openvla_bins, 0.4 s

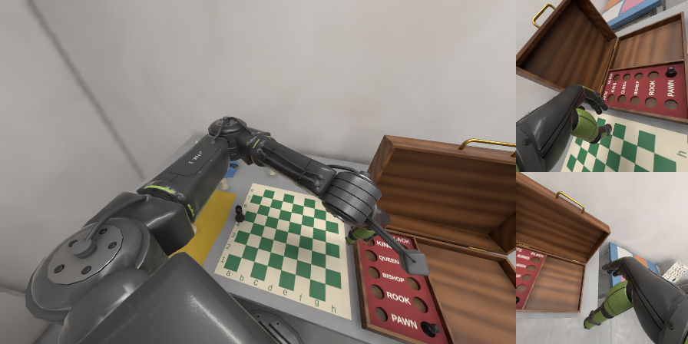R 550 142 120, 0 73 68, 60 -54 58, 96, tips 15 -12 123, 21 106 124, 4 106 125, -13 107 122, -28 104 102. L 242 160 418, 1 73 69, -91 29 -30, 27, tips 15 -26 124, 24 -68 125, 6 -68 125, -10 -41 66, -21 -39 59. Base. Head 37 43. Camera 537, 0 -73 -68

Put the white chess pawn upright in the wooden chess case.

128 128 128 128 128 128 255 128 128 128 128 128 128 128 128 128 128 128 128 128 128 128 79 90 162 128 121 122 78 128 130 128 128 127 128 128 126 128 128 128 128 128 128 128 128 128 128 128 128
